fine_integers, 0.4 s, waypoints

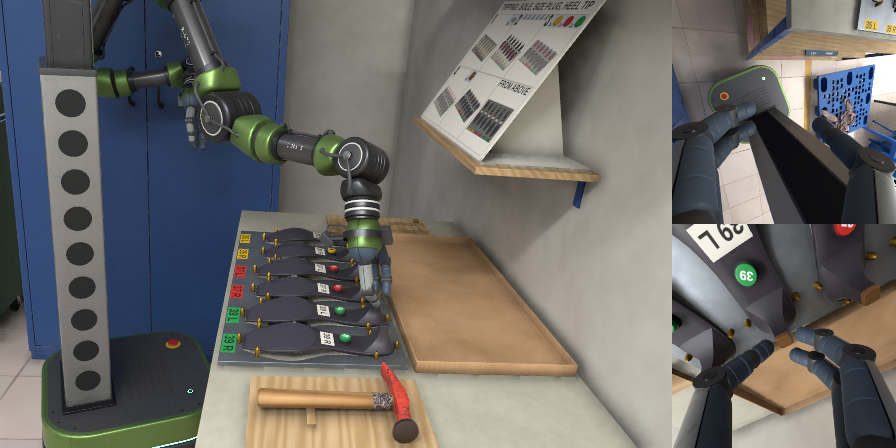R 344 -780 867, 33 -2 -94, 63 75 20, 18, tips 0 -19 145, 12 20 147, -12 12 145. L 197 26 962, -3 -42 -91, -43 -81 39, 58, tips 0 39 146, 12 -37 147, -12 -37 147. Base. Camera -158 -1576 1321, 43 84 -33, 90 -42 9
34404,-78007,86663,10057,26301,1402,1816,0,-1906,14522,1151,1993,14694,-1152,1247,14542,19659,2593,96155,26408,-6022,943,5844,0,3858,14579,1151,-3697,14690,-1151,-3696,14658,0,0,0

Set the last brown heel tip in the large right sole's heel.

34583,-77903,87258,10079,26370,1353,2163,0,-2062,14519,1152,1979,14692,-1152,1880,14667,19647,2617,96158,26400,-6018,941,5826,0,3860,14488,1151,-3754,14692,-1151,-3654,14653,-29,-39,0
